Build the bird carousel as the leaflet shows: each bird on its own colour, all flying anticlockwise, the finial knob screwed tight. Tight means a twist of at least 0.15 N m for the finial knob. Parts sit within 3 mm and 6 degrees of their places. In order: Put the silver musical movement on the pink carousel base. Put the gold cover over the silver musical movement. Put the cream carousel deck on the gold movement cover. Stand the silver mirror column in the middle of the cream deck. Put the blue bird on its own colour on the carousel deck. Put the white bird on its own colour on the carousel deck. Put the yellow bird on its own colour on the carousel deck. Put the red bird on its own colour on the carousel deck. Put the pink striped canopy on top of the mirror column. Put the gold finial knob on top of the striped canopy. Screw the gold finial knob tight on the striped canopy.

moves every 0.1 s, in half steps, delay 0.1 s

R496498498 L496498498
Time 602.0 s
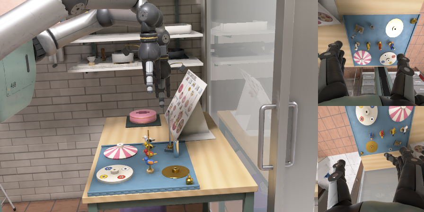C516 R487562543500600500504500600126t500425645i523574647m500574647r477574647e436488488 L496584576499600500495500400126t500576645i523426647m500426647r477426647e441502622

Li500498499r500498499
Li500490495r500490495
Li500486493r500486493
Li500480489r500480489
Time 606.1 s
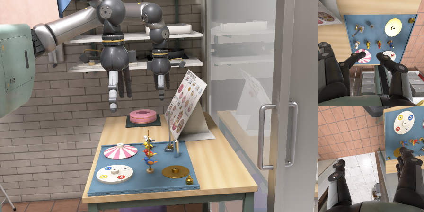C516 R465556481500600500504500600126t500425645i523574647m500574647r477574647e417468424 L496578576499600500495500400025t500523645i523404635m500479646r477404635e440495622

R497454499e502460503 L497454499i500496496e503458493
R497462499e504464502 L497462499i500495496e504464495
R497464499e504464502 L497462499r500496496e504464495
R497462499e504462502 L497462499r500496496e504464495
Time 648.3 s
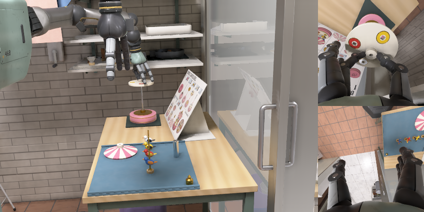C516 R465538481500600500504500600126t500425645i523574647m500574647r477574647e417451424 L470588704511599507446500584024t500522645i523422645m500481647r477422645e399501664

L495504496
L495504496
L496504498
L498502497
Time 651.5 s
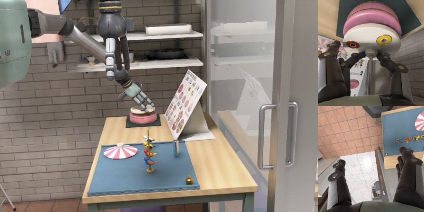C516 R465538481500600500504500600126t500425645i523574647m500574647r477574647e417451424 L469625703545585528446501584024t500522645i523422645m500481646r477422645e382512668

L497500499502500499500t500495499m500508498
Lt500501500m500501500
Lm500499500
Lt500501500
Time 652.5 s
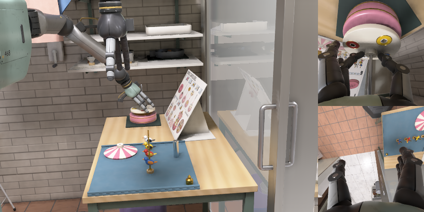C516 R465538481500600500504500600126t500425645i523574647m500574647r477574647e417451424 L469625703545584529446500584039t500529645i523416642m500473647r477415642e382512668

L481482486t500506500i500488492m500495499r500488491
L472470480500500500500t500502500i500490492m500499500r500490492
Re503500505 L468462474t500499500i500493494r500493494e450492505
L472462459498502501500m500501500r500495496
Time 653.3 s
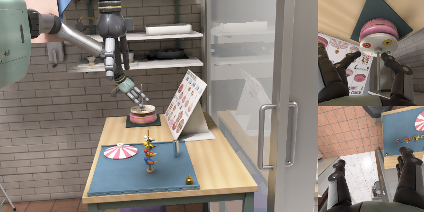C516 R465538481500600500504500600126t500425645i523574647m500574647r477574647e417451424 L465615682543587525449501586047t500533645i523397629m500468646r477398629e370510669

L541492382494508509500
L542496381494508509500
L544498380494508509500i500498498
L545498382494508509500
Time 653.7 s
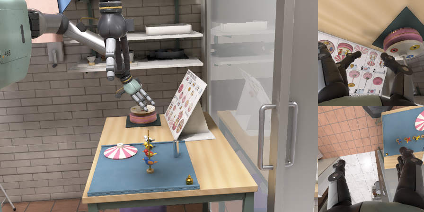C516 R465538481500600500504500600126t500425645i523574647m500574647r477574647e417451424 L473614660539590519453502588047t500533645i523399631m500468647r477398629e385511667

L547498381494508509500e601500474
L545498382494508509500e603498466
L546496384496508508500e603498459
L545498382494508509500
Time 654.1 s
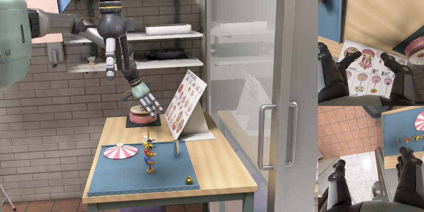C516 R465538481500600500504500600126t500425645i523574647m500574647r477574647e417451424 L483615634534593513459503591047t500533645i523399631m500468647r477398629e406511661

L545498382494508509500
L545498385496508508500
L545498382496508508500e595502426
L545498382494508509500
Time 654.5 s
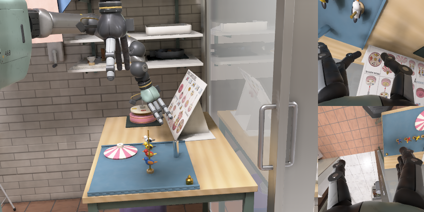C516 R465538481500600500504500600126t500425645i523574647m500574647r477574647e417450424 L494615609529595507464504593047t500533645i523399631m500468647r477398629e427512647

L545500385494508509500
L542502391496506508500
L536504400497506507500
L527508423497506507500
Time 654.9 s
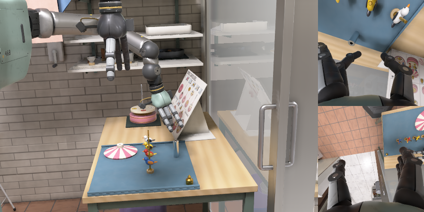C516 R465538481500600500504500600126t500425645i523574647m500574647r477574647e417450424 L503616584522597503469505595047t500533645i523399631m500468647r477398629e442514629

L518512449e530504448
L509516470498502501500e518506466
L502520489
L500518500
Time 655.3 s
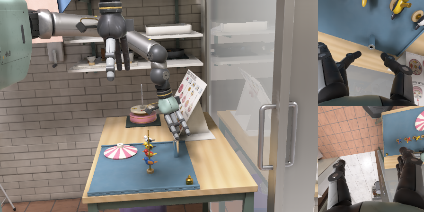C516 R465538481500600500504500600126t500425645i523574647m500574647r477574647e417451424 L507619574520598501471505596047t500533645i523399631m500468647r477398629e446516621

L497510502
hold
hold
hold
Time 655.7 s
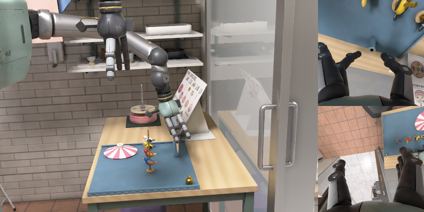C516 R465538481500600500504500600126t500425645i523574647m500574647r477574647e417451424 L507621574520598501471505596047t500533645i523399631m500468647r477398629e446517621

hold
hold
L498498501
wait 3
L500510500t500497500i500498498m500503500
L503524501t500493500m500507500
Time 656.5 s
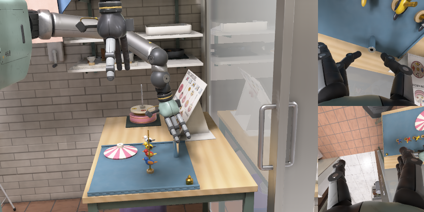C516 R465538481500600500504500600126t500425645i523574647m500574647r477574647e417451424 L507622574520598501471505596046t500533645i523399631m500469647r477398629e446517621

L503538501t500490500m500510500
L503546501t500488500m500511500
L500540500t500488500m500512500
L497524499t500488500m500511500
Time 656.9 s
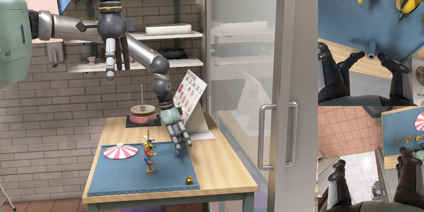C516 R465538481500600500504500600126t500425645i523574647m500574647r477574647e417451424 L508631574519598501471505596023t500522645i523400631m500481647r477398629e446523618

L497510502t500498499i500498498m500504499
Lt500495498i500500499m500509496r500504503
L497500499t500492496i500503503m500515493r500506505
Lt500490496i500505504m500515494r500506505
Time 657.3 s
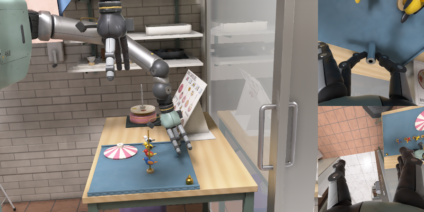C516 R465538481500600500504500600126t500425645i523574647m500574647r477574647e417451424 L508633575520598501471505596016t500519645i523403634m500485646r477401632e446524618

Lt500490496i500506504r500506505
Li500506504r500506505
L497496499i500507504r500507505
L497486499i500507504r500507504
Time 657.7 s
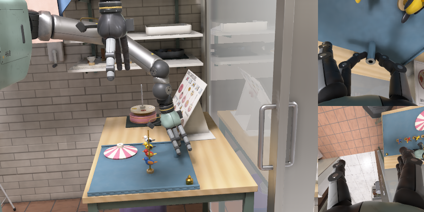C516 R465538481500600500504500600126t500425645i523574647m500574647r477574647e417451424 L508633574520598501471505596016t500518644i523410639m500485646r477408637e446524618

L498472501i500507504r500506504
L497460502i500507504r500507504
L496454508i500507504r500507504
L491452526500502500500r500504502
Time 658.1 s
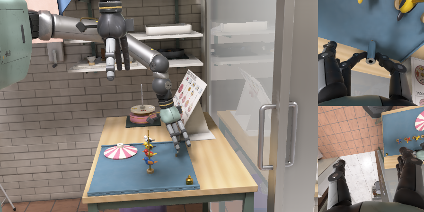C516 R465538481500600500504500600126t500425645i523574647m500574647r477574647e417451424 L508624576520598501471505596016t500518644i523419644m500485646r477417643e446520621

L482454548500504500500r500503501e482468541
L475452573500506500500r500503501e467464561
L468452595500508500500e455468572
L465454609500508500500r500503501e444470577
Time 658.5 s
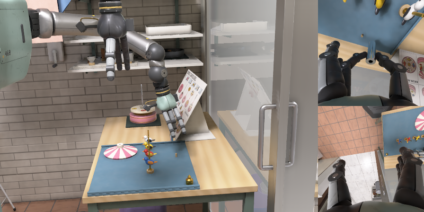C516 R465538481500600500504500600126t500425645i523574647m500574647r477574647e417450424 L503615590520598500475505597016t500518644i523421645m500485646r477420644e438512635

L463454612498508501500
L461458614499508503500
L462458615501510502500
L464458614500510500500
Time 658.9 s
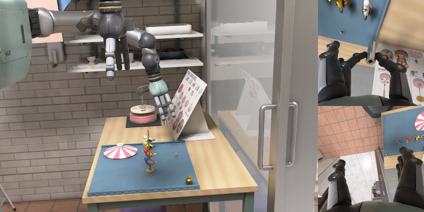C516 R465538481500600500504500600126t500425645i523574647m500574647r477574647e417451424 L495605619520598498483505598016t500518644i523421645m500485646r477422645e422507651

L464458614500508500500
L464458614500508500500
L463460612501508502500e441488531
L463458612503508501500e445488526
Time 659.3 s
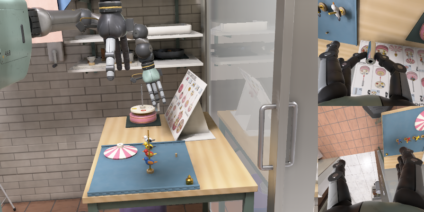C516 R465537481500600500504500600126t500425645i523574647m500574647r477574647e417451424 L488596644520598497489505599016t500518644i523421645m500485646r477422645e406505661

L463458612502508499500e447494522
L463458612500508500500e455496516
L463458612501510502500
L464458614501510502500
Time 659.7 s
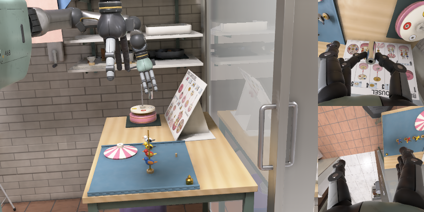C516 R465538481500600500504500600126t500425645i523574647m500574647r477574647e417451424 L481589666520598496495505600016t500518644i523421645m500485646r477422645e395504665

L463458612500508500500
L464460610502508499500
L466464603503508501500
L469470589501506502500
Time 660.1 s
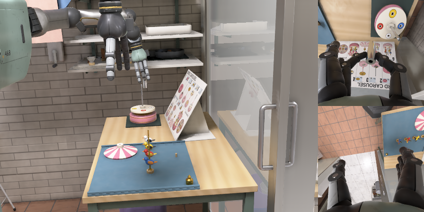C516 R465538481500600500504500600126t500425645i523574647m500574647r477574647e417451424 L474581691519598494502506600016t500518644i523421645m500485646r477422645e393503666

L477476569501506502500
L482484551503504501500
L488494532503502501500
L491506516
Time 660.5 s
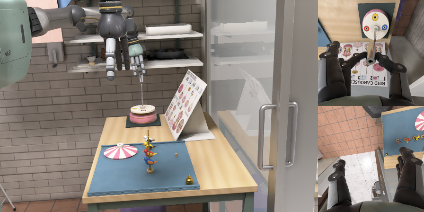C516 R465538481500600500504500600126t500425645i523574647m500574647r477574647e417451424 L470578704519598493505506600016t500518644i523421645m500485646r477422645e398501664

L497512502
L496508498
hold
hold
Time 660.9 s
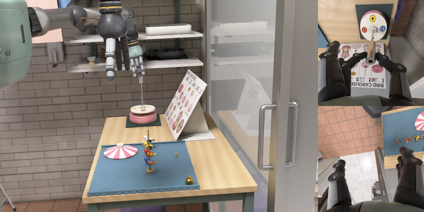C516 R465538481500600500504500600126t500425645i523574647m500574647r477574647e417451424 L470580704518598494505505600016t500518644i523421645m500485646r477422645e399502664

hold
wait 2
L498496494
hold
hold
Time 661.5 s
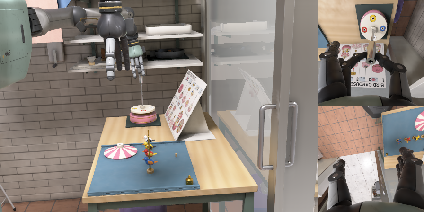C516 R465538481500600500504500600126t500425645i523574647m500574647r477574647e417451424 L470580704518598494505505600016t500518644i523421645m500485646r477422645e399502664

hold
L495498496
L497502495
L498504497
L498504497
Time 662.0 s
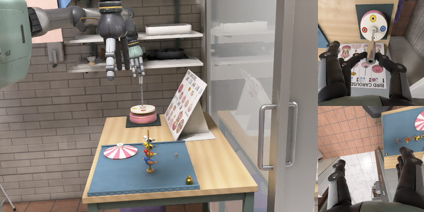C516 R465538481500600500504500600126t500425645i523574647m500574647r477574647e417451424 L470581704519598494505505600016t500518644i523421645m500485646r477422645e398502664

L497504495
L497504495
L496502498
L496502498
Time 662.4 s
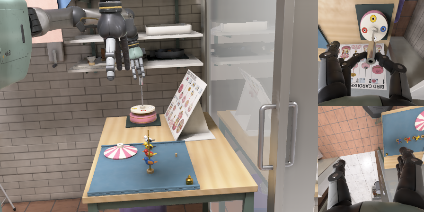C516 R465538481500600500504500600126t500425645i523574647m500574647r477574647e417451424 L470582704518598494505505600016t500518644i523421645m500485646r477422645e398503664

L498504497
L498504497
L498504497
L498504497
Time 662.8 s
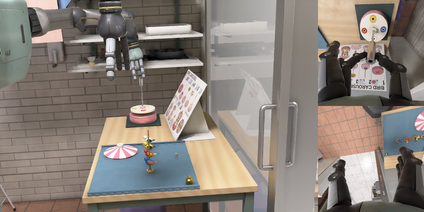C516 R465538481500600500504500600126t500425645i523574647m500574647r477574647e417451424 L470584704519598494505505600016t500518644i523421645m500485646r477422645e398503664

L498506497
L496508498
L496506498
hold
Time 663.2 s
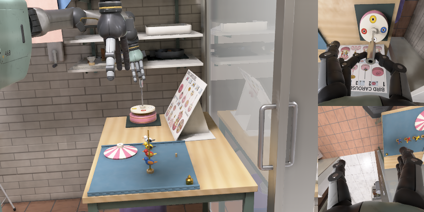C516 R465538481500600500504500600126t500425645i523574647m500574647r477574647e417451424 L470586704518598494505505600016t500518644i523421645m500485646r477422645e398504664

hold
hold
L497508495
L497522495503500501500
L496532498
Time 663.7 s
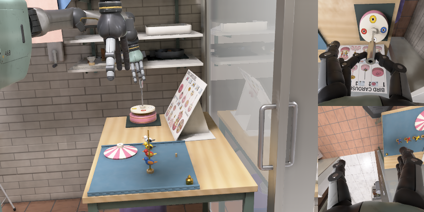C516 R465538481500600500504500600126t500425645i523574647m500574647r477574647e417451424 L470588703518598495505504600016t500518644i523421645m500485646r477422645e398505664

L497534499
L498538497
L498542497
L496542498e513508498
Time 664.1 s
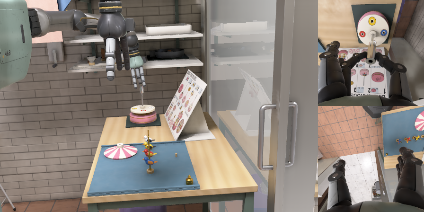C516 R465538481500600500504500600126t500425645i523574647m500574647r477574647e417451424 L470596704518598495505504600016t500518644i523421645m500485646r477422645e399508664

L496540498
L498538497
L496538498
L498532497
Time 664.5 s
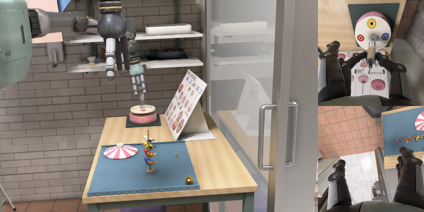C516 R465538481500600500504500600126t500425645i523574647m500574647r477574647e417451424 L470606704518598495505504600016t500518644i523421645m500485646r477422645e401510663

L498524497
L496516498
L496510498
hold
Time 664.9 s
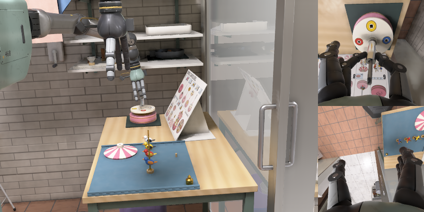C516 R465538481500600500504500600126t500425645i523574647m500574647r477574647e417451424 L470612704518598495505504600016t500518644i523421645m500485646r477422645e402512662

hold
hold
L498498497499500498500t500495499m500507498
L498498497501500497500t500499500m500501500
Lt500501500m500499500
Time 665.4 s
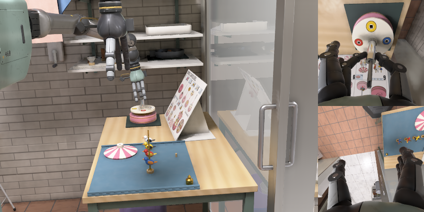C516 R465538481500600500504500600126t500425645i523574647m500574647r477574647e417451424 L470612703519598494505505600016t500518644i523421645m500484646r477422645e401512663

L496496498501500502500
Lt500501500m500499500
L499498498t500501500
Lt500505500i500498499m500495500r500498499
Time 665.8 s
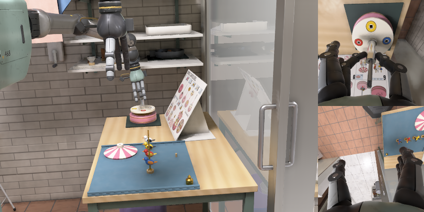C516 R465538481500600500504500600126t500425645i523574647m500574647r477574647e417451424 L470612703518598495505504600020t500520645i523421645m500482646r477422645e402512662

Lt500508500i500488493m500491500r500488494
Li500483490m500493500r500483491
L496488498t500498500i500483489m500502500
L498472497i500489492r500488491
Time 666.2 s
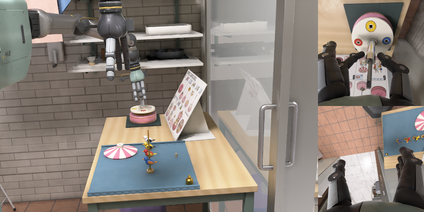C516 R465538481500600500504500600126t500425645i523574647m500574647r477574647e417451424 L470612704518598495505504600033t500526645i523408638m500475646r477409638e402512662

L498450497i500494495r500493494
L497426495i500496497r500493494
L496416491498502501500
L498422479498506501500i500496496
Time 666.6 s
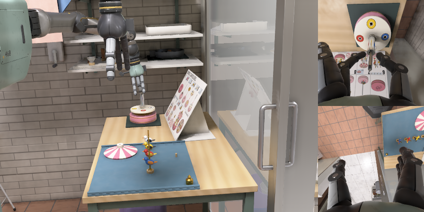C516 R465538481500600500504500600126t500425645i523574647m500574647r477574647e417451424 L470600703519598495505504600023t500522645i523401632m500480646r477399631e398507664

L501438458499512503500
L504456432499520503500i500498498
L506474406499528506500
L507492386500536507500
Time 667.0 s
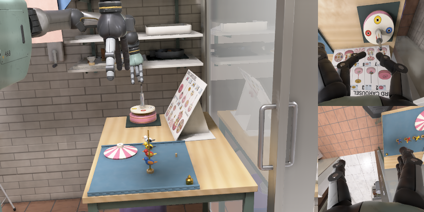C516 R465538481500600500504500600126t500425645i523574647m500574647r477574647e417451424 L471588693516598493517505598023t500521645i523398629m500481646r477398630e394505665

L509506375499538506500
L509516371499540506500e515494494
L510522372500540507500e530492491
L511522374500540507500e541494489
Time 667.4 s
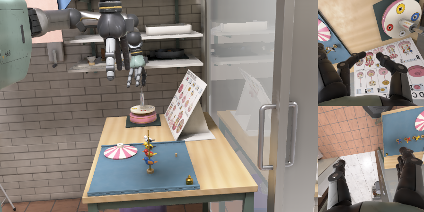C516 R465537481500600500504500600126t500425645i523574647m500574647r477574647e417450424 L473590666509599490544505590023t500521645i523397629m500481646r477398630e396504665

L508522373499540506500e545496484
L508520373501538504500
L510522372502538506500
L510522372502538506500
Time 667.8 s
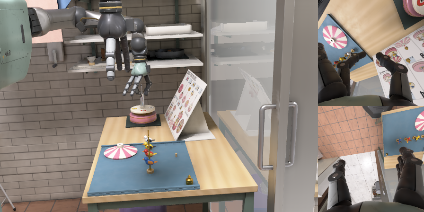C516 R465538481500600500504500600126t500425645i523574647m500574647r477574647e417451424 L475597635500599490571507570023t500521645i523397629m500481646r477398630e407503660

L510520372503540505500
L510520372502540503500e580494447
L510522372502540503500
L508520373505538504500
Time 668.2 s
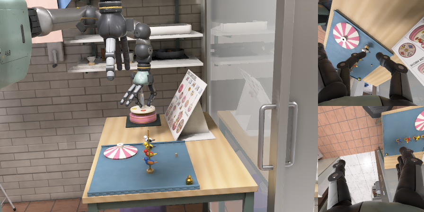C516 R465538481500600500504500600126t500425645i523574647m500574647r477574647e417450424 L477601611494600492586509550023t500521645i523397629m500481646r477398630e424502649

L506522375505538504500
L510520372504538502500
L510522372504538502500
L508520373504540502500e571504388
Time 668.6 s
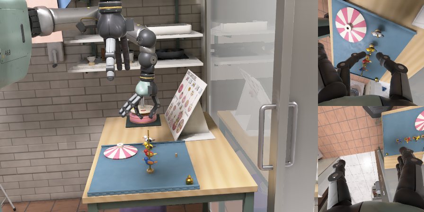C516 R465538481500600500504500600126t500425645i523574647m500574647r477574647e417450424 L479606584490600498597510523023t500521645i523397629m500481646r477398630e441505630

L506522375507540503500
L509524375506538501500
L505530380506536501500e544508366
L505532397504532499500e532504376
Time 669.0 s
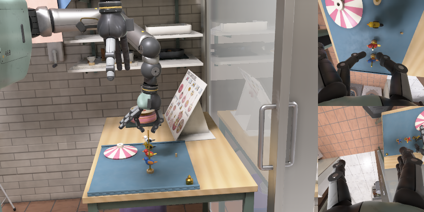C516 R465538481500600500504500600126t500425645i523574647m500574647r477574647e417450424 L481612556488599506599512494023t500521645i523397629m500481646r477398630e453506603

L506534423502524499500e515514405
L501536456502512499500
L499538481502506499500
L499538498
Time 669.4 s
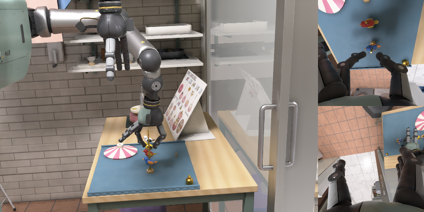C516 R465538480500600500504500600126t500425645i523574647m500574647r477574647e417450424 L482620542489599510597512480023t500521645i523397629m500481646r477398630e456510587

L498530501e497530495
hold
L497502502
hold
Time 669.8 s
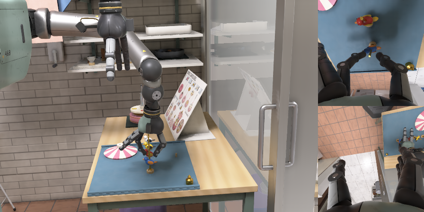C516 R465538481500600500504500600126t500425645i523574647m500574647r477574647e417450424 L482626542490599510597512479023t500521645i523397629m500481646r477398630e455514587

hold
L498498501
hold
L499500503
L499500506
hold
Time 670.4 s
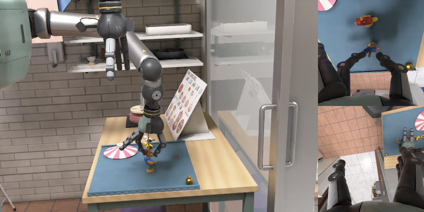C516 R465538481500600500504500600126t500425645i523574647m500574647r477574647e417450424 L482626542490599510597512479023t500521645i523397629m500481646r477398630e455514587

hold
hold
L496496501500502500500t500498500m500502500
L491496501500504500500t500496500m500504500
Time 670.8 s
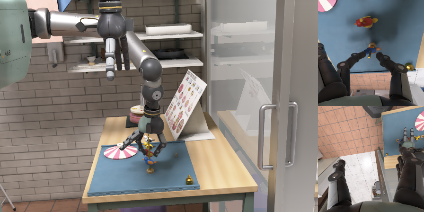C516 R465538481500600500504500600126t500425645i523574647m500574647r477574647e417450424 L482626542490599510597512478021t500521645i523397629m500481646r477398630e455514587

Lm500504500
L496498501t500496500m500504500
Lt500496500m500504500
Lt500496500m500504500
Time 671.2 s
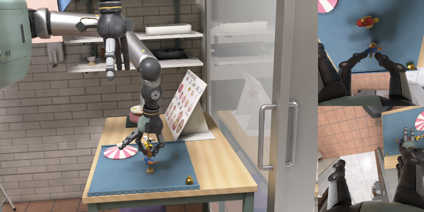C516 R465538481500600500504500600126t500425645i523574647m500574647r477574647e417450424 L482625542490599510597512477012t500516645i523397629m500486646r477398630e455514588

Lt500496500m500504500
Lt500496500m500504500
Lt500496500m500504500
Lt500496500m500505500
